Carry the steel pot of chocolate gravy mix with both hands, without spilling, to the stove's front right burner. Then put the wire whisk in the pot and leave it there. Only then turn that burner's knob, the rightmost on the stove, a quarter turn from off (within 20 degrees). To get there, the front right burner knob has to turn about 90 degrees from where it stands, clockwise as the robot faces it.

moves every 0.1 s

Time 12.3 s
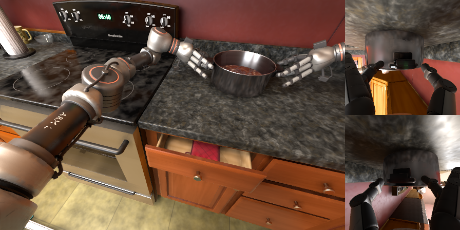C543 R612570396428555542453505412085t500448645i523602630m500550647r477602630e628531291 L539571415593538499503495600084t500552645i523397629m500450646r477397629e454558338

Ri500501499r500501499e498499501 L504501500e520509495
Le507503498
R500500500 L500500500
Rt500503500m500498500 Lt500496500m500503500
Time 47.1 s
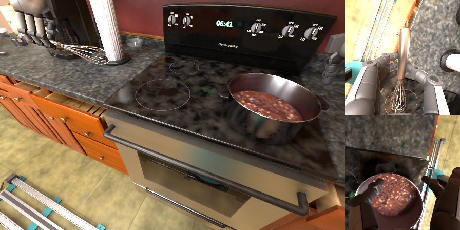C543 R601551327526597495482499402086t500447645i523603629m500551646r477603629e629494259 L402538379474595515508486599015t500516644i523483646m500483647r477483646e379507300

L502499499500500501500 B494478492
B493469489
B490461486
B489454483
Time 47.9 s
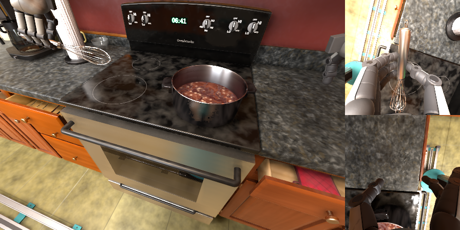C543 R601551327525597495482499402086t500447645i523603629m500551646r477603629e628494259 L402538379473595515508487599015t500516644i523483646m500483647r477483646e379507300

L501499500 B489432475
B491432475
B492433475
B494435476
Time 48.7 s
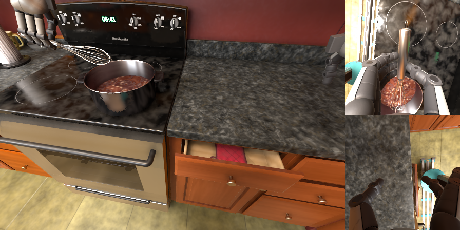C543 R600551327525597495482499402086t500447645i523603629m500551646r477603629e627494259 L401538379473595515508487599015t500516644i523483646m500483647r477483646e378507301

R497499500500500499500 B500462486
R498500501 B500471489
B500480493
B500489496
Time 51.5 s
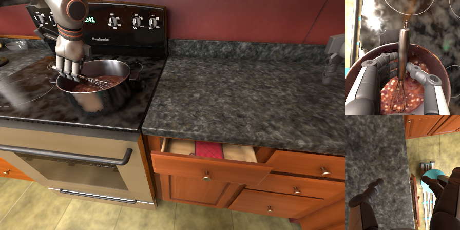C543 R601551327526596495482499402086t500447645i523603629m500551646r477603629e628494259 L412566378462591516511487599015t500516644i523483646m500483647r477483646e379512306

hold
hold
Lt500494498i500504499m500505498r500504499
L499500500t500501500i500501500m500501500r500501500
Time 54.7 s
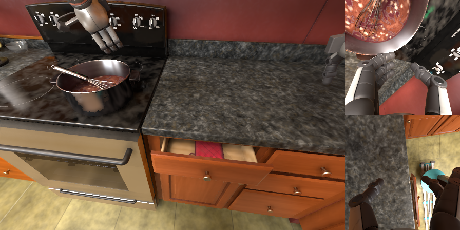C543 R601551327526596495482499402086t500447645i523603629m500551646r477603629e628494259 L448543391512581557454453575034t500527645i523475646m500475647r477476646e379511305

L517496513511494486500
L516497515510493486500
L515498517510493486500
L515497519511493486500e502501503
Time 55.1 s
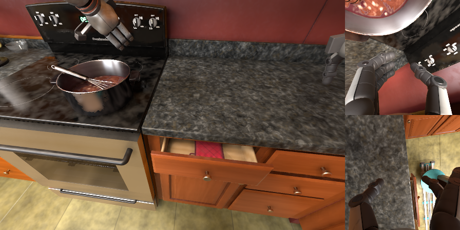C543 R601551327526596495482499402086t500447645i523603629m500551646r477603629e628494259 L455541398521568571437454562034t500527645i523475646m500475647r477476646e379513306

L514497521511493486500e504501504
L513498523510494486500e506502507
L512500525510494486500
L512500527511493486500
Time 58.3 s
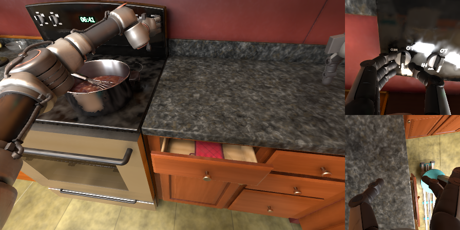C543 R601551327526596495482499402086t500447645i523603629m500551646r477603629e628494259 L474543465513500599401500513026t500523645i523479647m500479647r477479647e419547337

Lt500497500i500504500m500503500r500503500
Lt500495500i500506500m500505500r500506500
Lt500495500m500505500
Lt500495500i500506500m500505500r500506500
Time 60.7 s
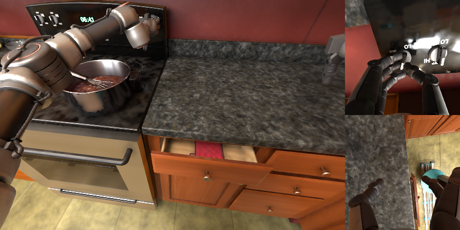C543 R601551327526596495482499402086t500447645i523603629m500551646r477603629e628494259 L475543464513500599404474513005t500511644i523491647m500488647r477502642e420543337

L502500500503500519500
L502500499503500519500
L502501499502500519500
L502501500502499519500e506489499
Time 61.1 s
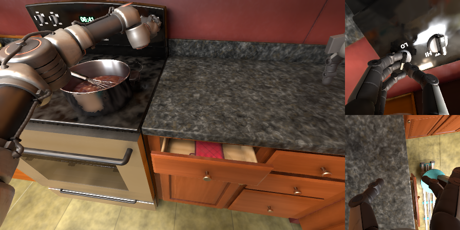C543 R601551327526596495482499402086t500447645i523603629m500551646r477603629e628494259 L476543464514500599416447512005t500511644i523491647m500488647r477502642e421540337

L501500499503499519500i500511495m500515493
L501501499503500519500
L502501500502500519500
L502501499502500519500
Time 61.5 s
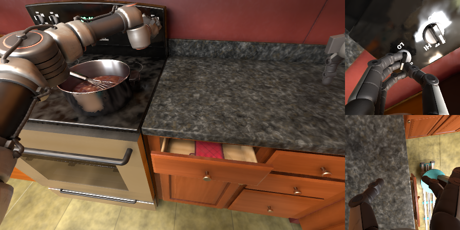C543 R601551327526596495482499402086t500447645i523603629m500551646r477603629e628494259 L476544464513500599434425509005t500511644i523491647m500488647r477502642e423536336

L502501499503500519500
L502501500503500519500e506490498
L501501499502500518500
L501501499502500518500
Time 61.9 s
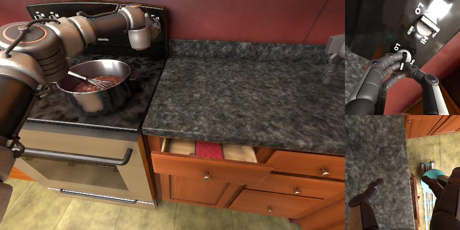C543 R601551327526596495482499402086t500447645i523603629m500551646r477603629e628494259 L476545464514500599458409506005t500511644i523491647m500488647r477502642e425533336

L501501500503500519500
L501501499503500519500
L501501499502499515500
L501500500501499510500
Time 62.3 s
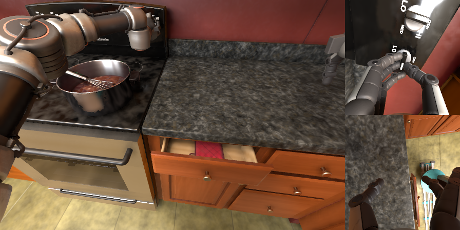C543 R601551327526596495482499402086t500447645i523603629m500551646r477603629e628494259 L477545464513500599483401502005t500511644i523491647m500488647r477502642e427530335

L501500500501500505500
hold
L501500499500500500500t500483491i500511496m500517493
hold
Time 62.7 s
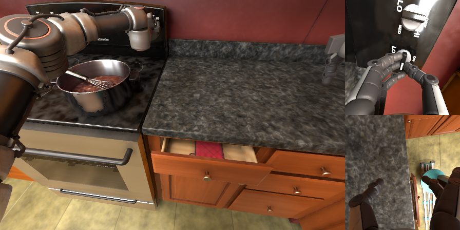C543 R601551327526596495482499402086t500447645i523603629m500551646r477603629e628494259 L477545464513500599488401501005t500511644i523491647m500488647r477502642e427530335

hold
Lt500487494i500508497m500513495
Lt500495498i500503499m500504499
Lt500501500i500499500m500499500r500499500
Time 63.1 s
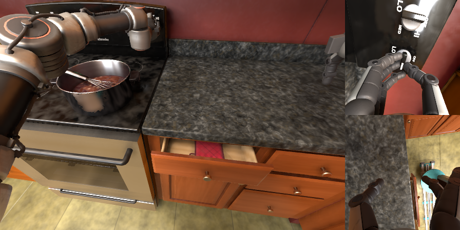C543 R601551327526596495482499402086t500447645i523603629m500551646r477603629e628494259 L477545464513500599488401501006t500511645i523491647m500487647r477502642e427530335

Lt500501500i500499500m500499500r500498500
Lt500502499i500498499m500498499r500497500
Lt500502499i500498499m500498499r500497500
Lt500506500i500493500m500495500r500491502
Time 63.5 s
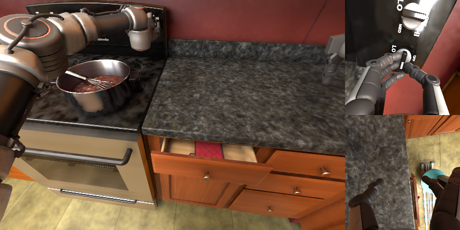C543 R601551327526596495482499402086t500447645i523603629m500551646r477603629e628494259 L477545464513500599488401501011t500514644i523489647m500485647r477500642e427530335

Lt500507500i500492500m500494500r500485503
Lt500505501i500494500m500497500r500485504
Lr500489503
Lt500503501i500498500m500499500r500492502
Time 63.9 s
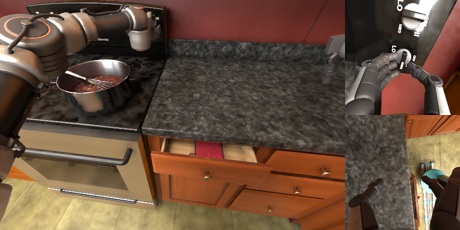C543 R601551327526596495482499402086t500447645i523603629m500551646r477603629e628494259 L477545464513500599488401501021t500519645i523482647m500480647r477486645e427530335

L499500496t500508500i500493500m500494500r500490501
L498499490t500513500i500488500m500489500r500486500e490492496
L497497480
L497494472
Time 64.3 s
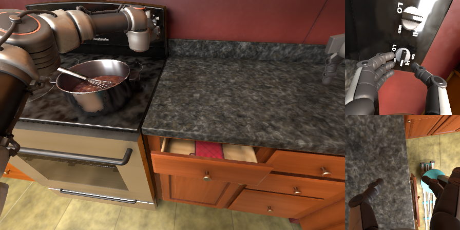C543 R601551327526596495482499402086t500447645i523603629m500551646r477603629e628494259 L476545459513500599488401501039t500529645i523472647m500472647r477472647e422527334

L496487466
L495480464e472478485
L495479466
L497482470
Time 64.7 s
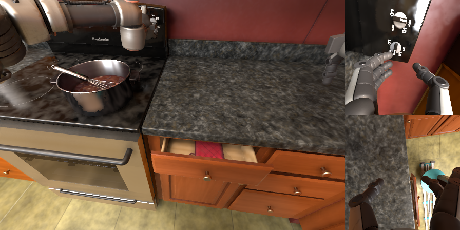C543 R601551327526596495482499402086t500447645i523603629m500551646r477603629e628494259 L474539446513499599488401501045t500532645i523469647m500470647r477469646e410519328

L498487479
L498492488
L499497495
hold
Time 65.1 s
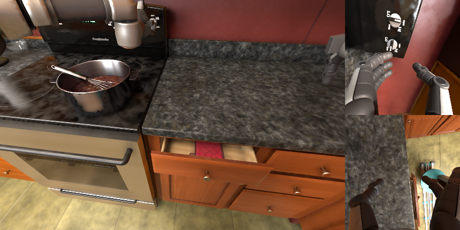C543 R601551327526596495482499402086t500447645i523603629m500551646r477603629e628494259 L473534438513500599488401501045t500532645i523469647m500469647r477469646e405517325

hold
hold
hold
hold
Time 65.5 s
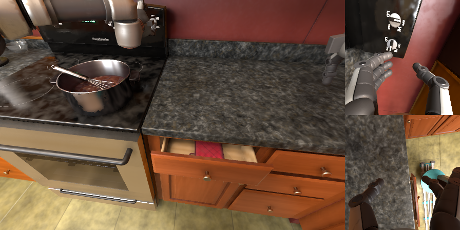C543 R601551327526596495482499402086t500447645i523603629m500551646r477603629e628494259 L473534438513500599488401501045t500532645i523469647m500469647r477469646e405517325

hold
hold
hold
hold
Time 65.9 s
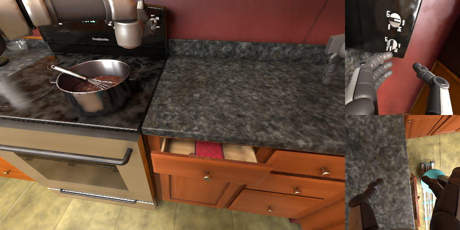C543 R601551327526596495482499402086t500447645i523603629m500551646r477603629e628494259 L473534438513500599488401501045t500532645i523469647m500469647r477469646e405517325

hold
hold
hold
hold
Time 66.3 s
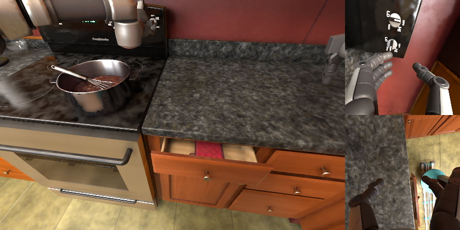C543 R601551327526596495482499402086t500447645i523603629m500551646r477603629e628494259 L473534438513500599488401501045t500532645i523469647m500469647r477469646e405517325

hold
hold
hold
hold
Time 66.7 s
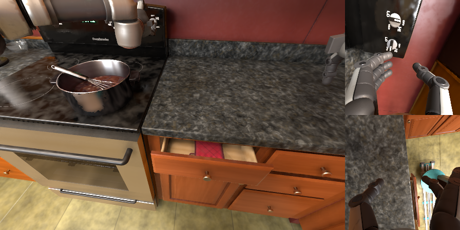C543 R601551327526596495482499402086t500447645i523603629m500551646r477603629e628494259 L473534438513500599488401501045t500532645i523469647m500469647r477469646e405517325

done
